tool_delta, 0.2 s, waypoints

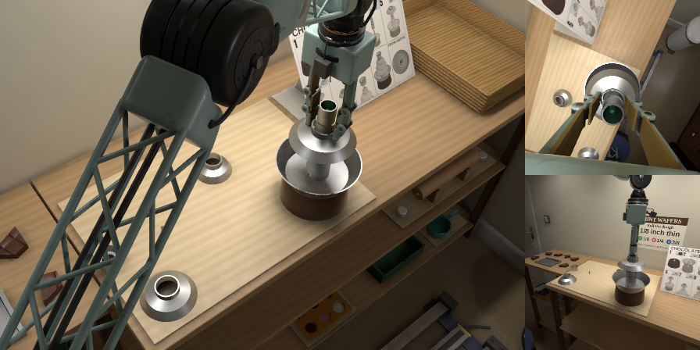R 175 920 930, 0 100 0, 79 0 -62, 58. Base. Camera 1187, 3 77 64, 100 -4 0

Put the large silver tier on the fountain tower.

R500500504500500500490 B500500500
